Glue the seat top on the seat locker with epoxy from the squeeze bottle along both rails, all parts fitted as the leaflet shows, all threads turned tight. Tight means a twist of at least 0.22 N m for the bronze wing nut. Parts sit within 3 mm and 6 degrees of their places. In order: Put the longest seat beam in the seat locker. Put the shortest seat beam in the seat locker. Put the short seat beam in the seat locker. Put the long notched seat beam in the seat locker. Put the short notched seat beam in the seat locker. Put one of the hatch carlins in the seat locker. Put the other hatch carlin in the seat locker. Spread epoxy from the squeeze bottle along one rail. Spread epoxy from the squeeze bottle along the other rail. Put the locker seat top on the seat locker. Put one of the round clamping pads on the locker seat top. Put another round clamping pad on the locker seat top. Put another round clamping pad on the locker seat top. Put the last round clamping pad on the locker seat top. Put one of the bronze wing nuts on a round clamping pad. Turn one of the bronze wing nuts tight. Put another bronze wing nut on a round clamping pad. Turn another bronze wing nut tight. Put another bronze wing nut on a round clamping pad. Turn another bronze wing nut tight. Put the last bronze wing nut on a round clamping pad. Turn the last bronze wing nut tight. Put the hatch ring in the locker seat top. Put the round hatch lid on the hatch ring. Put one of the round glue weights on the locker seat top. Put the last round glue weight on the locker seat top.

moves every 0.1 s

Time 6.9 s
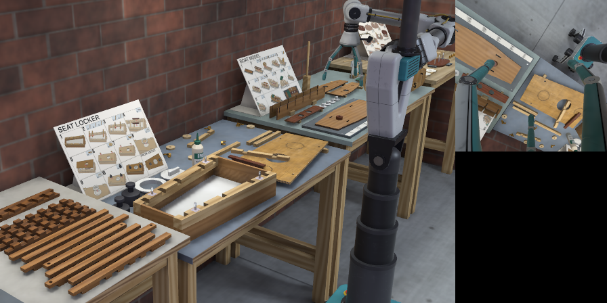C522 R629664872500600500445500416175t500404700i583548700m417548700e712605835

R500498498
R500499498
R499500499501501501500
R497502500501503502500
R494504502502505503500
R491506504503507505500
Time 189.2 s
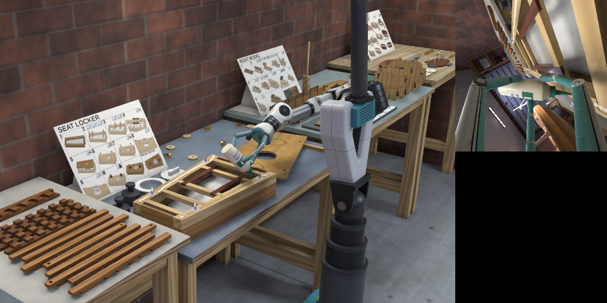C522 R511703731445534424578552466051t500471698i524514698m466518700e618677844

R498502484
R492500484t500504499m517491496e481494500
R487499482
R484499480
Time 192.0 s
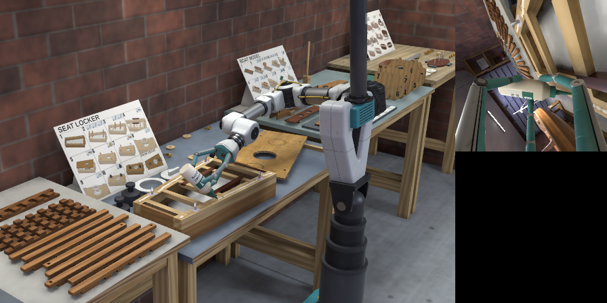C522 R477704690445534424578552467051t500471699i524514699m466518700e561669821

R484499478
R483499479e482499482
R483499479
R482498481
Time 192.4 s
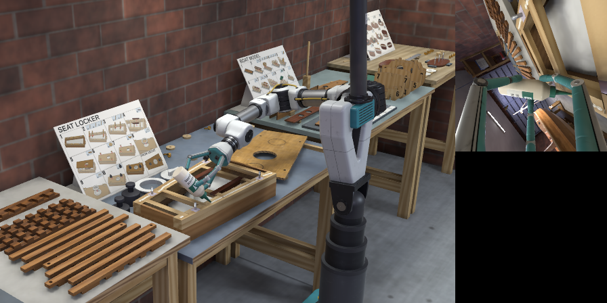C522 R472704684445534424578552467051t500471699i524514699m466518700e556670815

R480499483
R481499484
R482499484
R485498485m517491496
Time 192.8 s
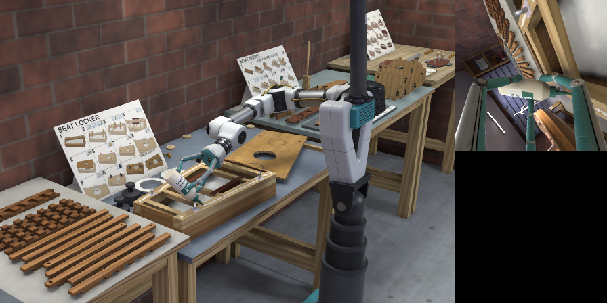C522 R466704679445534424578552467051t500471699i524514699m466518700e551669810

R487498486
R487495489
R486493491e492495490
R485492491e492496489
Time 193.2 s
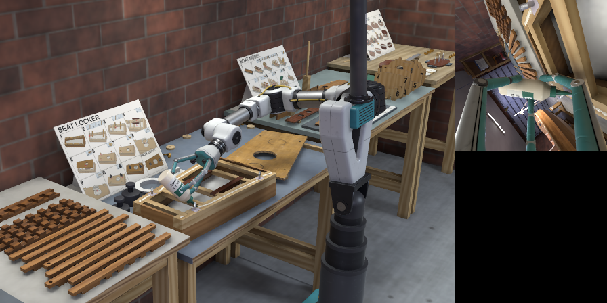C522 R461703675445534424578552466051t500471699i524514699m466519700e548668806

R486494489e491498487
R488497486e491501486
R491500483e491501485
R497503481e491499485
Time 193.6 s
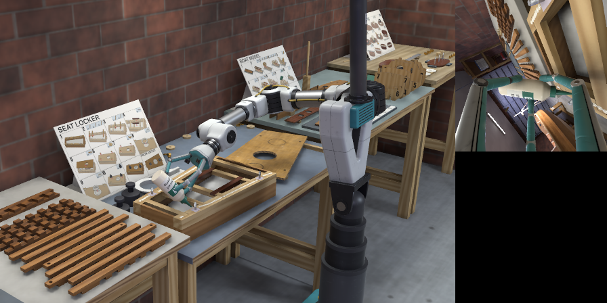C522 R457702672445534424578552467051t500471699i524514699m466519700e545667801

R502505479e491498486
R502505481
R499503484
R493500484
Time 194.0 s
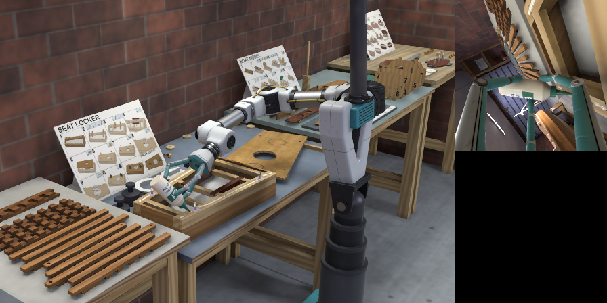C522 R457704667445534424578552466051t500471699i524514699m466519700e542667797

R489499483
R486499481
R485499480
R489495485
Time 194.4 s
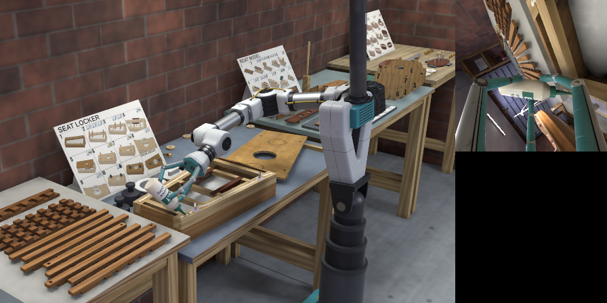C522 R453704662445534424578552467051t500471699i524514699m466519700e540668792

R494490490
R498481495e497488498
R500475498e498483501
R501478499
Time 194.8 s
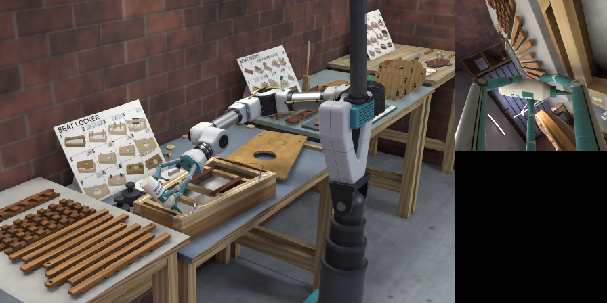C522 R451700659445534424578552466051t500471699i524514699m466519700e538665789

R502486499
hold
hold
hold
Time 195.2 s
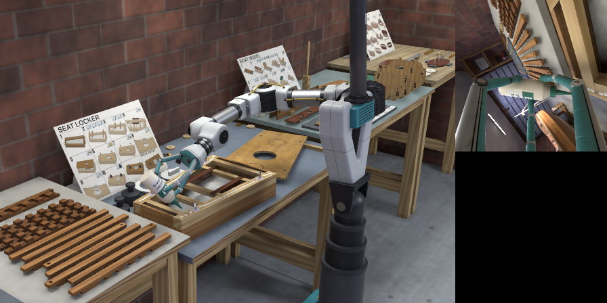C522 R451697659445534424578552466051t500471699i524514699m466519700e538662790

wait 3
R502499499
hold
hold
R504498515495502494500
R507498533490504486500
R511498557482507477500
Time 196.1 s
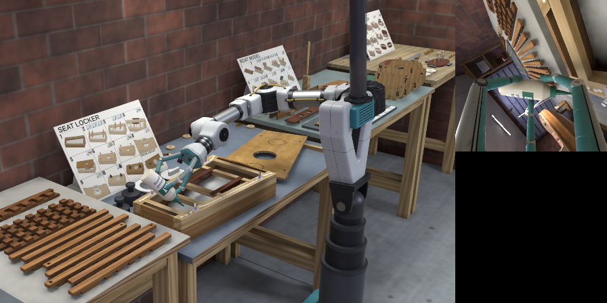C522 R452697665445534424581544462051t500471699i524515699m466519700e540664793

R514497575477509470500
R516497585473510465500
R516496590472511463500
R516497591472511461500
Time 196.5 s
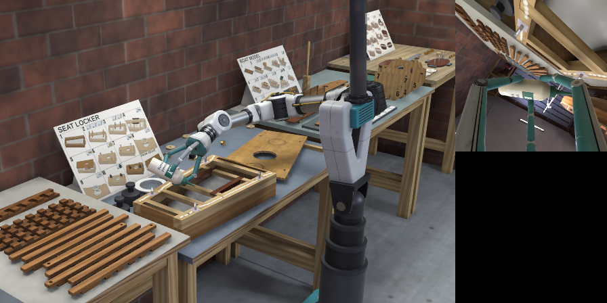C522 R456696690449533421584501446051t500471699i524514699m466519700e553677810

R516497591472511461500
R516497590473510461500
R516497590473510461500
R515497590474510460500
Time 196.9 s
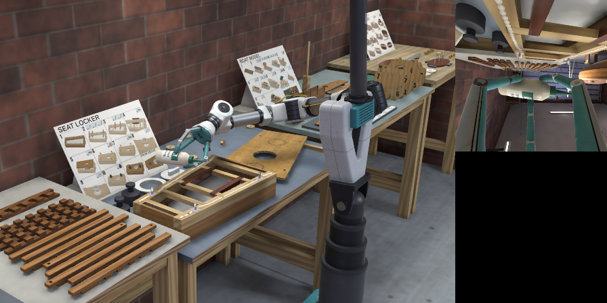C522 R461695718453530417567452444051t500471699i524514699m466518700e570684823

R515497590474510460500
R515497590475509459500
R515496590475509459500
R515496590476508459500
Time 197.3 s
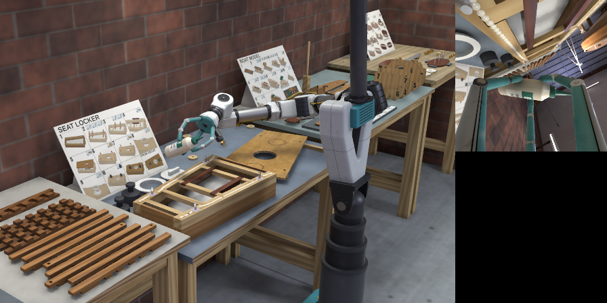C522 R466695746457528414532416457051t500471699i524514699m466518700e582683831

R515496590476508459500
R515496590477508458500t500504499i490500497m518493496
R515497591477508458500
R515496591478508457500t500506499i494496498m518492497
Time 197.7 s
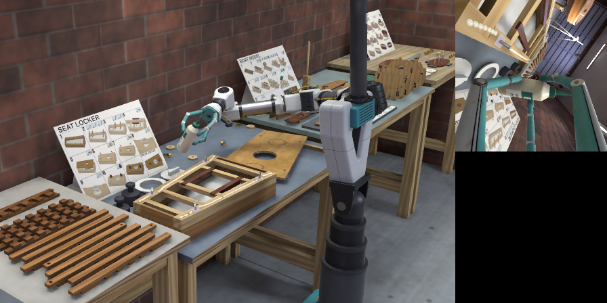C522 R470694775461524411488403479051t500470699i523513698m466518700e588678836

R515499588479507458500
R513510574483506465500
R510523556487504473500i491501498m515492496
R507536533492503483500
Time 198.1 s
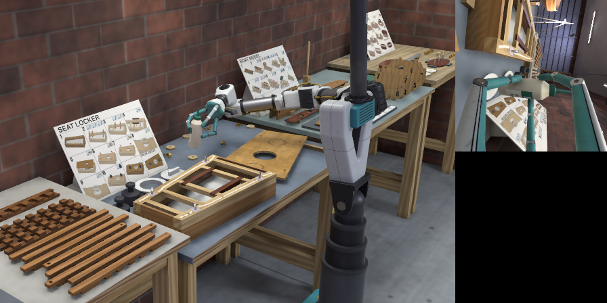C522 R474698797464521409452412498050t500470699i525511698m467518700e587675837

R503543516t500506498i491503498m515491496
R502545504
R501544500
R501537498
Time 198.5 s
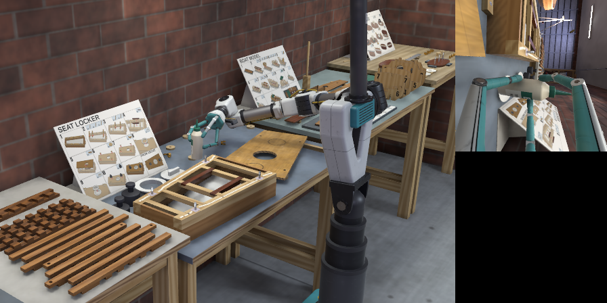C522 R475712800464521409448415501050t500471698i524512698m465517699e584680833

R501531498
R500519498501500500500
hold
hold
